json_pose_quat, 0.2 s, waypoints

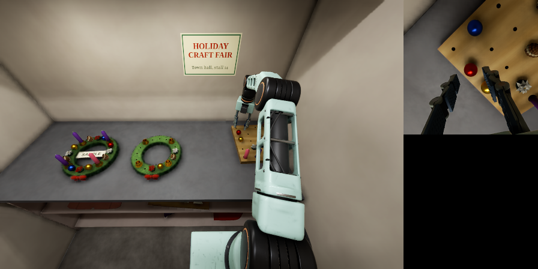R 680 -109 107, 0 0 -100, -41 -91 0, 49. Base. Camera 0 135 726, 70 0 -72, -1 -100 0
{"arm": {"position": [0.680, -0.109, 0.107], "rotation": [0.001, -0.978, 0.210, 0.001], "gripper": 0.049}, "base": [0.000, 0.000, 0.000]}

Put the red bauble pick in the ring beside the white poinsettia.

{"arm": {"position": [0.680, -0.109, 0.077], "rotation": [-0.001, -0.976, 0.216, -0.003]}}
